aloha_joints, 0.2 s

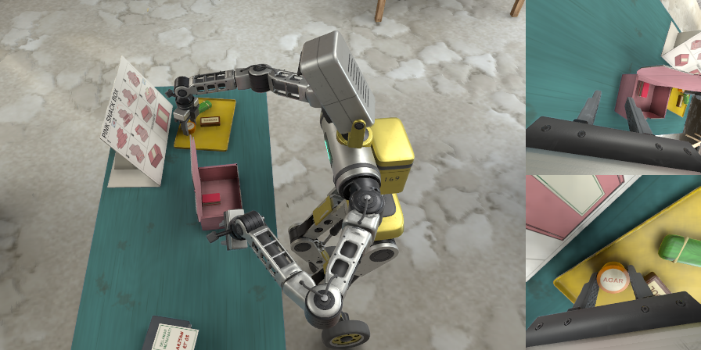R joints 72 44 -74 43 80 -82 28, 553 -444 20, 1 1 -100, -50 -87 -1, 49. L joints 85 62 -87 124 -101 58 -109, 436 141 149, 36 -42 -83, 2 -89 46, 44. Torso joints 380. Base. Camera 386 942 1422, -5 -62 -78, -100 10 -1
[1.488, 1.075, -1.514, 2.160, -1.755, 1.004, -1.907, 0.40, 1.260, 0.768, -1.300, 0.749, 1.388, -1.438, 0.486, 0.44, 0.380, 0.000, 0.000, 0.000]

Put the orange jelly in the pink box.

[1.488, 1.076, -1.514, 2.161, -1.755, 1.004, -1.907, 0.40, 1.266, 0.774, -1.299, 0.759, 1.387, -1.447, 0.490, 0.41, 0.380, 0.000, 0.000, 0.000]
